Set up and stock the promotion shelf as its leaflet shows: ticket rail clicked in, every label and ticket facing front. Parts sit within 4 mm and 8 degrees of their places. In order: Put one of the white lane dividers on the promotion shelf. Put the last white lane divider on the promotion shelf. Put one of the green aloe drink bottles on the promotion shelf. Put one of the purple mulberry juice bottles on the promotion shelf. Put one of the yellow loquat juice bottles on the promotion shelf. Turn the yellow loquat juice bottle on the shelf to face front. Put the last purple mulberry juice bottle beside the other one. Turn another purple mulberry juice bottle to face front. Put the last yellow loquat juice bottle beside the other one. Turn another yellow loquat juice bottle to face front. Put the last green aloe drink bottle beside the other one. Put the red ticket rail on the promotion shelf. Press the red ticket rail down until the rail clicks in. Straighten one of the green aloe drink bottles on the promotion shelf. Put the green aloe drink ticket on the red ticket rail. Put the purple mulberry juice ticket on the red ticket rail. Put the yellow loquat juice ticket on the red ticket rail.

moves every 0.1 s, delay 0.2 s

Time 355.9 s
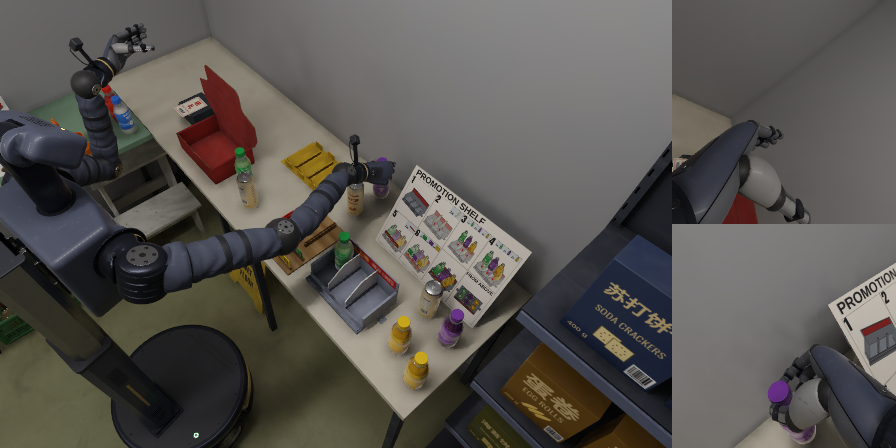C552 R537771522514558580598500483016t514524624i515565625m507545563r490542557l478541551e465734419 L362683559588495547547501412096t515512623i521394624m504394625r487393622l472396602e314765512

R500445496501506500500e508477496
R499446494500506500500e506477496
R500447489500507500500e506478496
R501451485500508500500e505478493
R502458478500508500500
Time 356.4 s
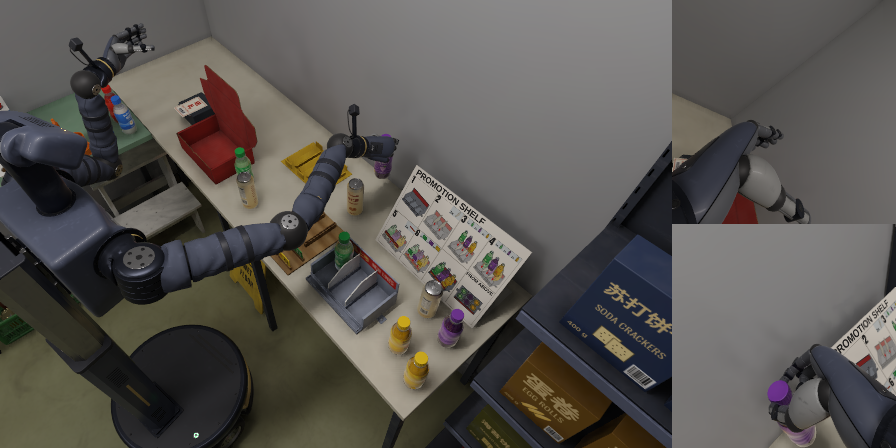C552 R537744520522557579596500473016t515524624i515565625m507545563r490542556l478542551e470722416 L362683559588495547547501412096t515512623i521394624m504394625r487393622l472396602e314765512

R502466472500507500500
R502477465500507500500
R501486460500508500500
R499497455500508500500
R496505451500508500500e509505457
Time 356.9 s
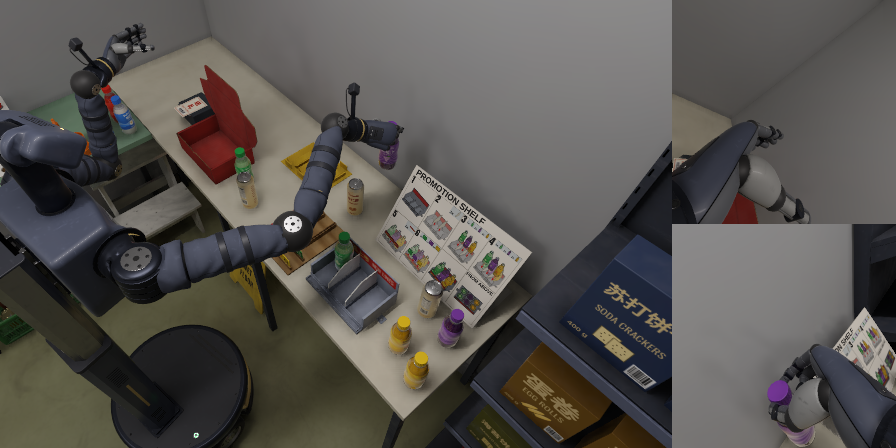C552 R539723507534557575591500459016t515524624i515565625m507545563r490542556l478542551e474714407 L362683559588495547547501412096t515512623i521394624m504394625r487393622l472396602e314765512

R493510449500508500500e507505455
R489513450500507500500e504507455
R486514450500507500500e502505458
R484514451500508500500e499505457
R481514452500508500500e497504460
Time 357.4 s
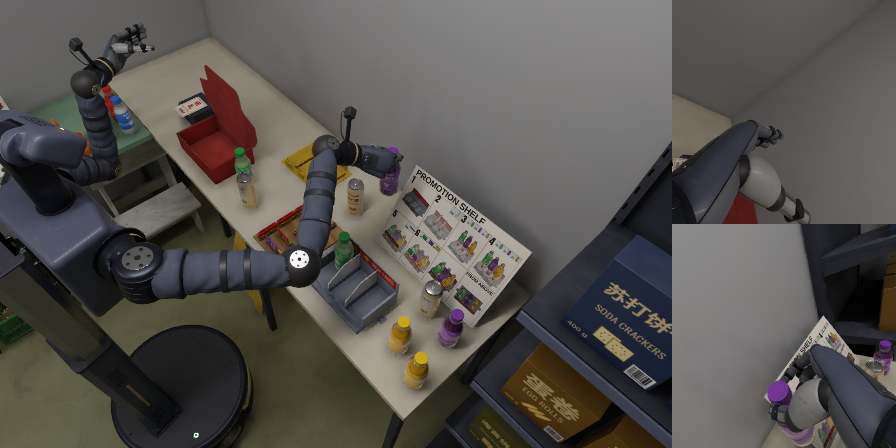C552 R537726480545557569584500446016t515524624i515565625m507545563r490542556l478542551e478716384 L362683559588495547547501412096t515512623i521394624m504394625r487393622l472396602e314765512

R479514453500508501500e495502461
R477515453500508501500e493501463
R475514455500508500500e492500464
R472515457499508500500e492499469
R469517460499508501500e492498473
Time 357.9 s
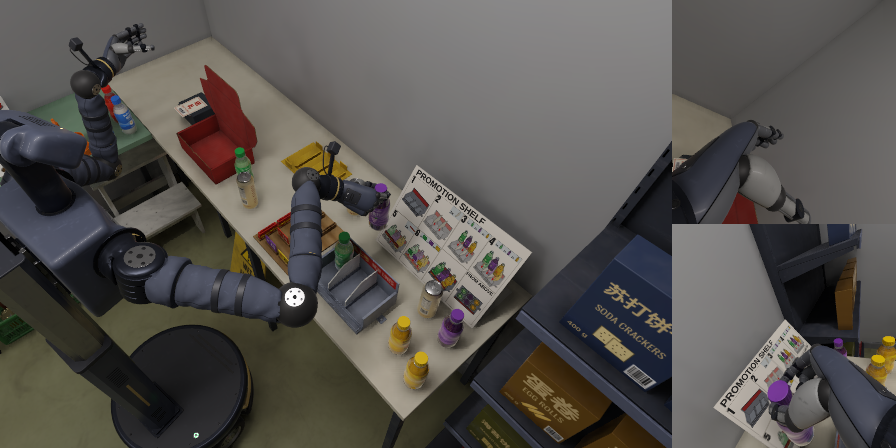C552 R527733454555557561575500433016t515524624i515565625m507545563r490542556l478542551e477718362 L362683559588495547547501412096t515512623i521394624m504394625r487393622l472396602e314765512

R469520465500507501500
R470525468500507500500
R473530473500507500500
R477534480500506500500
R486533489500505501500e498516500
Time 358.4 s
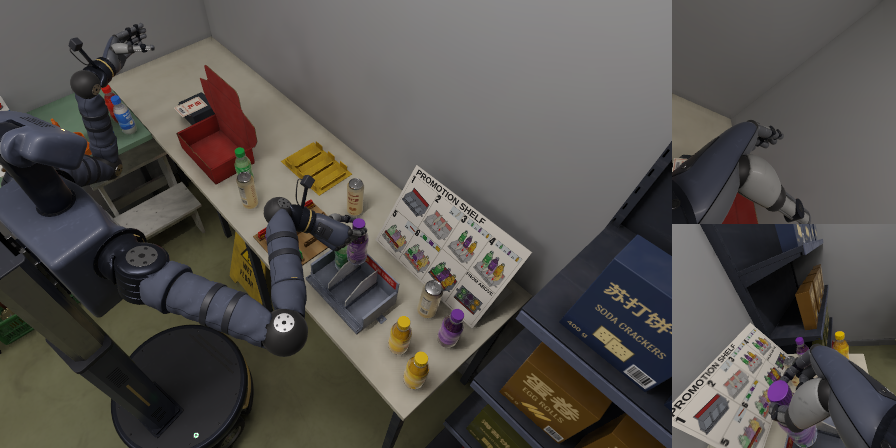C552 R511744432563557553564500424016t515524624i515565625m507545563r490542556l478542551e472718348 L362683559588495547547501412096t515512623i521394624m504394625r487393622l472396602e314765512

R493530496499503501500e497525502
R499529500499503500500e497528504
R506528505e498525508
R512525510500501500500e499521510
R515519513e501514512
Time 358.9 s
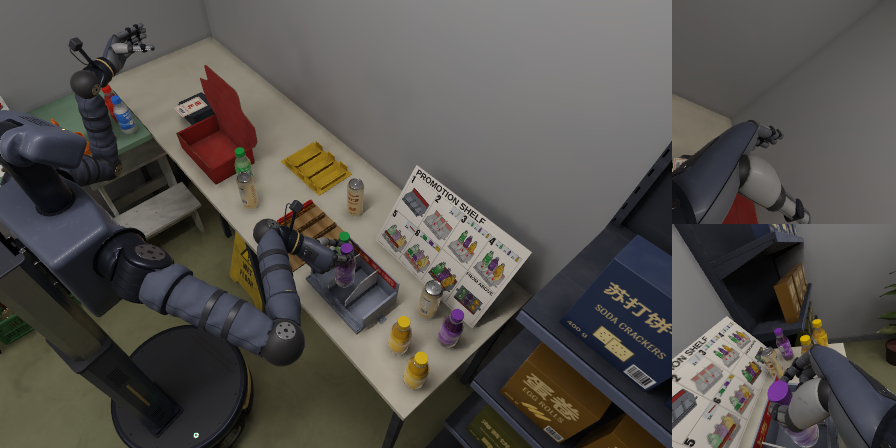C552 R505761426567557547558500418016t515524624i515565625m507545563r490542556l478542551e470727347 L362683559588495547547501412096t515512623i521394624m504394625r487393622l472396602e314765512

R515513513
R514507512
R511504510
R507501506
R504500503
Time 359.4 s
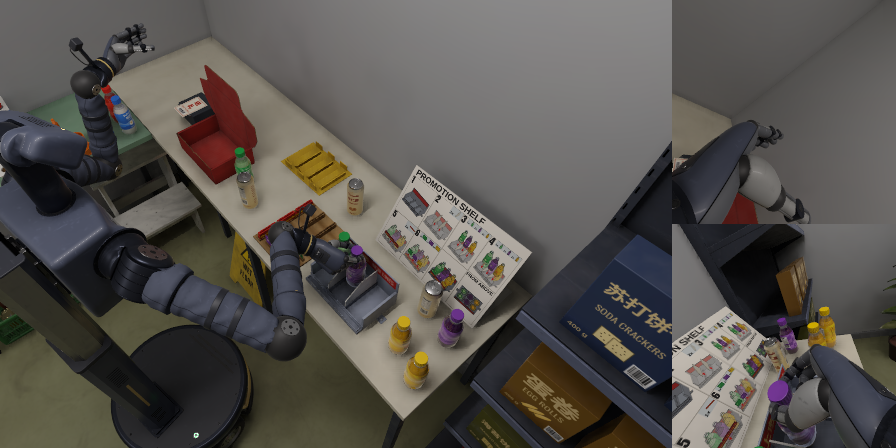C552 R513771433567558547557500418016t515524624i515565625m507545563r490542556l478542551e471735354 L362683559588495547547501412096t515512623i521394624m504394625r487393622l472396602e314765512

hold
hold
hold
hold
R499499500
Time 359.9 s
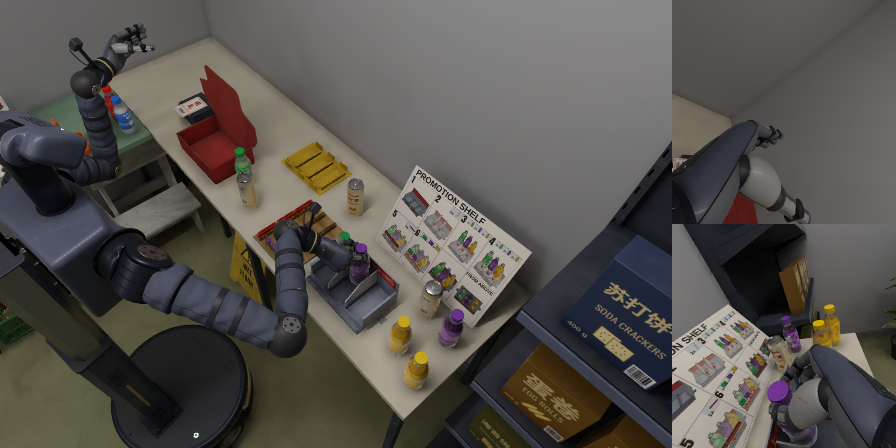C552 R515772435567557547557500418016t515524624i515565625m507545563r490542556l478542551e471736355 L362683559588495547547501412096t515512623i521394624m504394625r487393622l472396602e314765512

hold
hold
R499506499
R499512498
R499514498e496510499
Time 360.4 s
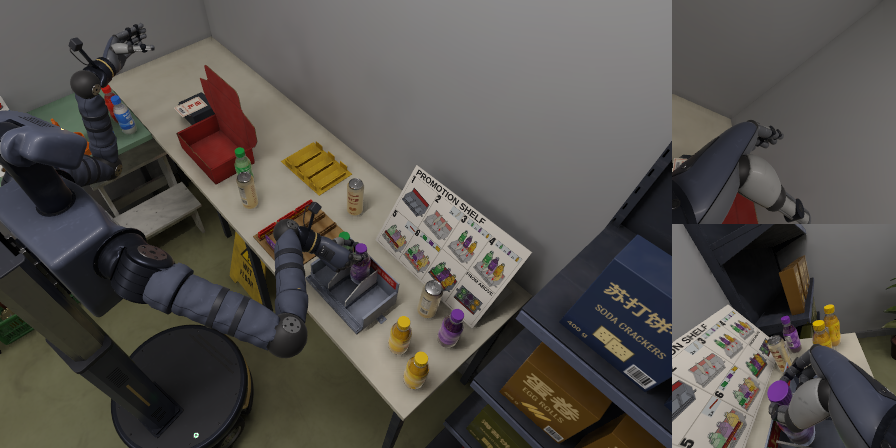C552 R515772435567557547557500418016t515524624i515565625m507545563r490542556l478542551e471736355 L362683559588495547547501412096t515512623i521394624m504394625r487393622l472396602e314765512

R500511498e496510499
R499506499
Rt501519495i503483495r500501500
hold
hold
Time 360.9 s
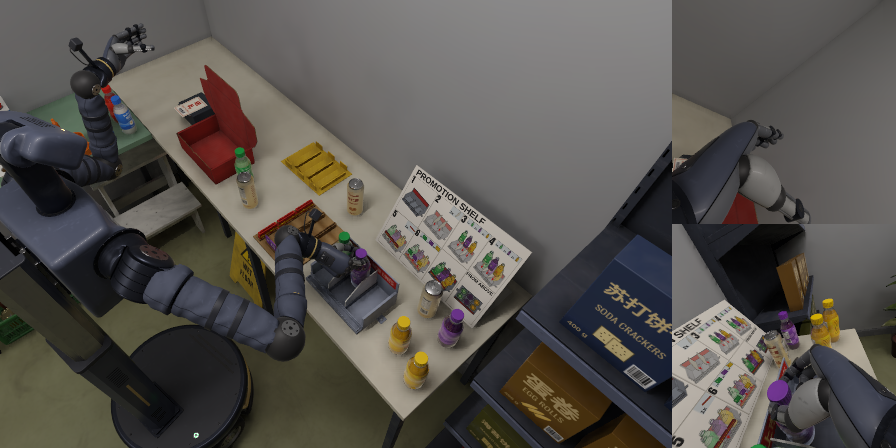C552 R515778434567557547557500418016t516524624i515565625m507545563r490542556l478542551e470740355 L362683559588495547547501412096t515512623i521394624m504394625r487393622l472396602e314765512

hold
Rt501514496i502487496
Rt500505499i500495499
Rt500499500i500501500
Rt500498500i500502500
Rt500497500i500503500
Rt500496500i500504500
Rt500494500i500508500m500499505r500498503l500499504
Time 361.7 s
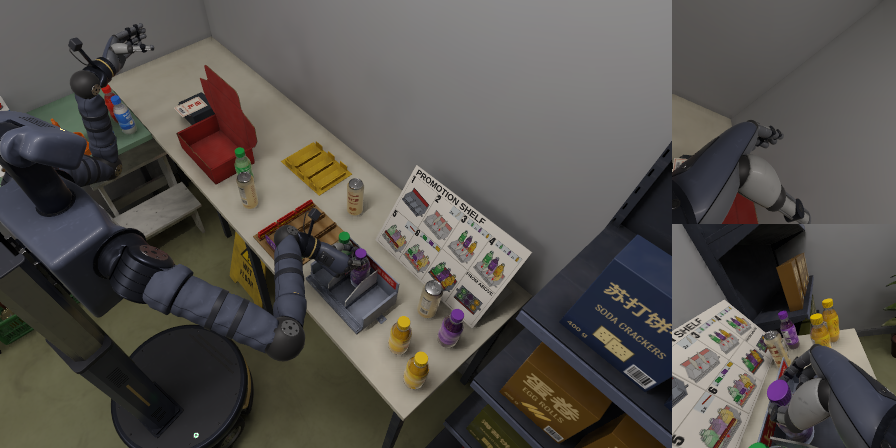C552 R515778434567557547557500418019t516522624i515568626m507545563r490543556l478542551e470740355 L361683559588495547547501412096t515512623i521394624m504394625r487393622l472396602e314765512

Rt500497500m500499506r500499503l500499503
R500500500i500504499m500500506r500498507l501498506
Rm499500506r500500504l500500503
R500499499m499500505r500499503l500500503
R498492498r500500502l500500502e498501498
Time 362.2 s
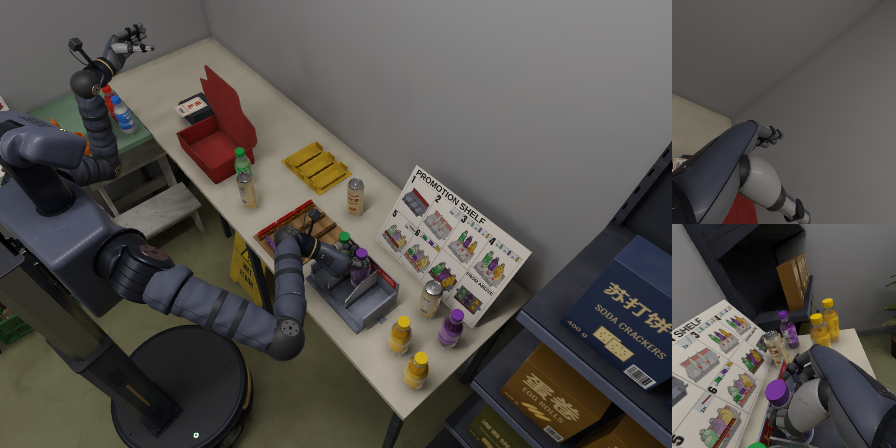C552 R515778434567557547557500418027t516517624i515576626m507544569r490541560l478540554e470740355 L361683559588495547547501412096t515512623i521394624m504394625r487393622l472396602e314765512

R496484497m500500502e498500495
R497477494r500500502e500493492
R500472489500498500500t500499500i500501500r500500502l500500501
R507475476500494500500
R513482465500490500500r500499501
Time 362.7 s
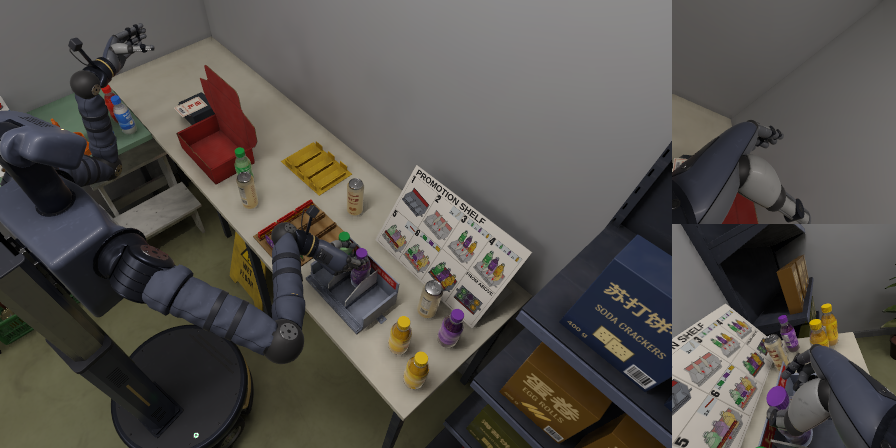C552 R514772432567558547557500418027t516517624i515576625m506544574r490541564l478540558e469739353 L361683559588495547547501412096t515512623i521394624m504394625r487393622l472396602e314765512

R511490470500491500500
R507497482500495500500l501499501
R505501491500497500500
R506501492500497500500
R506500490500497500500
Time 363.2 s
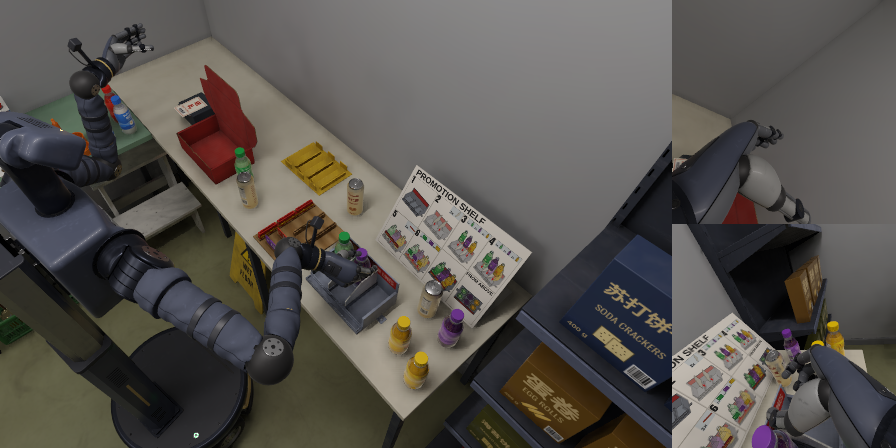C552 R518764419561557555567500426028t516517624i515577625m506544574r490540566l478540559e466720336 L361682559588495547547501412096t515512623i521394624m504394625r487393622l472396602e314765512

R505500488500497500500
R504500488500497500500
R505499489500497500500e493488491 Le499500500
R506500489500496500500e491492488 Le499500500
R512500476500493500500e482484479
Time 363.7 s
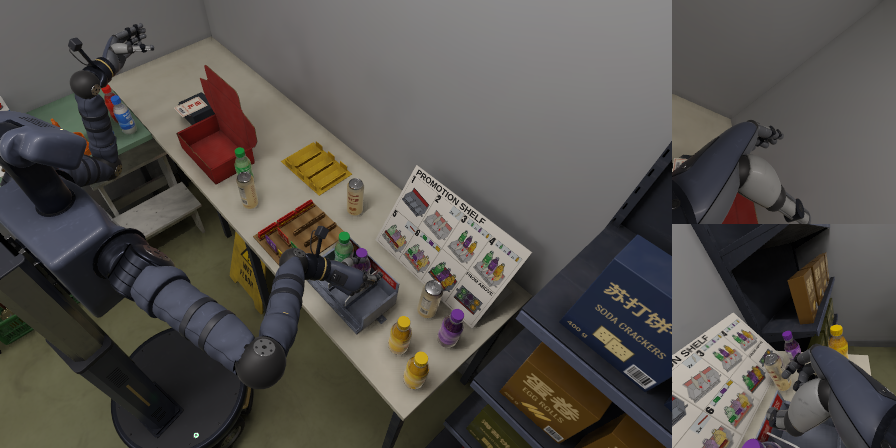C552 R521764414558557558571500430028t516517624i515577625m506544574r490540566l479539560e463711331 L361683559588495547547501412096t515512623i521394624m504394625r487393622l472396602e314765512

R518502459500489500500e472476471
R521502450500486500500e468476471
R522502449500485500500e468484473
R523502450500485500500e472496478
R524502451499485501500e477506482
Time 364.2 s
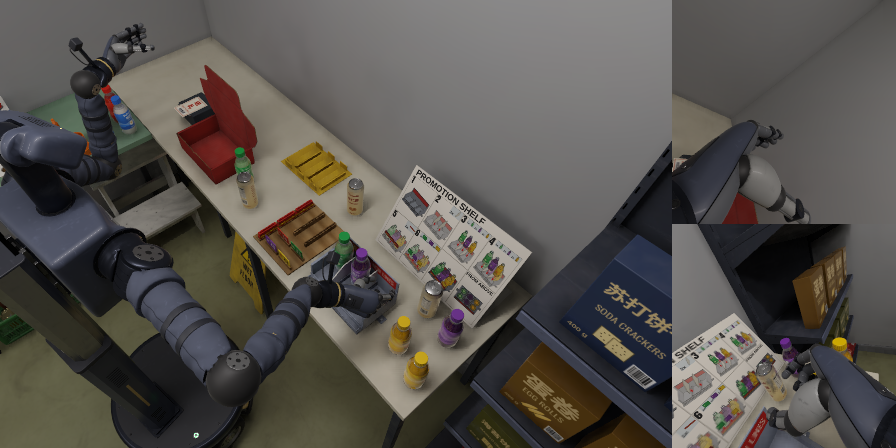C552 R529764399548557567582500442028t516517624i515577625m506544574r490540566l479539560e452702319 L361683559588495547547501412096t515512623i521394624m504394625r487393622l472396602e314765512

R523503451499486501500e481515485
R523503451500486500500
R522502452500486500500
R521502454500486500500e512506507
R518505462500489500500
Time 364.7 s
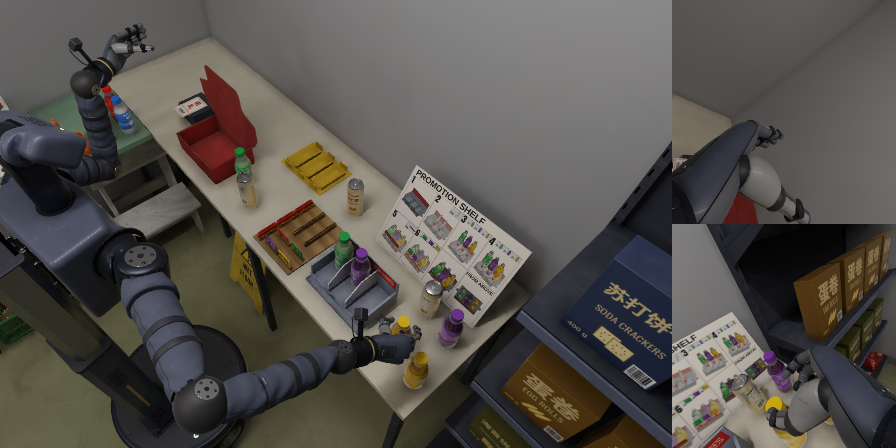C552 R541766372527557577594500467028t516517624i515577625m506544574r490540566l479539560e441706310 L361683559588495547547501412096t515512623i521394624m504394625r487393622l472396602e314765512

R515508470500493500500
R510510481500496500500
R505511490
R501508496
R500503499
